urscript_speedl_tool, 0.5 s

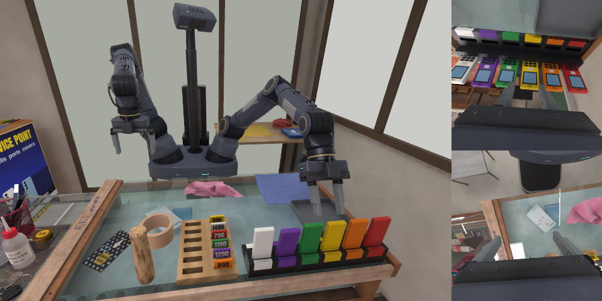R -319 304 690, 0 100 0, 100 0 8, 110. L 262 336 414, 8 82 -57, 99 0 14, 49. Base. Camera 1405, 1 40 92, 100 -2 0

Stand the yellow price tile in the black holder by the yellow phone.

speedl(in_tool([0.001, -0.001, 0.000, 0.00, 0.00, 0.00]), a=5) # right
rq_move(0) # right
speedl(in_tool([0.109, -0.156, -0.033, 0.00, 0.00, 0.00]), a=5) # left
rq_move(122) # left
set_base([0.000, 0.000, 0.000])
